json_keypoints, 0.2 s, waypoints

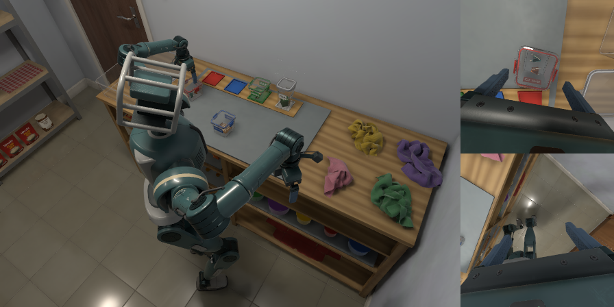R 382 -287 370, 0 0 -100, 0 -100 0, 110. L 160 661 148, 1 0 -100, -50 87 0, 110. Base. Camera 150 -819 1254, 8 62 -78, 97 -23 -9
{"right": {"points": [381.7, -286.2, 489.7, 381.9, -221.7, 369.4, 381.9, -351.7, 369.9]}, "left": {"points": [159.6, 660.2, 267.7, 128.0, 717.1, 147.7, 192.6, 604.3, 147.7]}, "base": [0.0, 0.0, 0.000]}

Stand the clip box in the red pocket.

{"right": {"points": [384.1, -288.7, 488.2, 384.1, -223.7, 368.2, 384.1, -353.7, 368.1]}, "left": {"points": [162.2, 658.2, 268.6, 130.0, 715.4, 148.9, 194.5, 602.6, 148.2]}, "base": [1.6, -1.6, -0.004]}
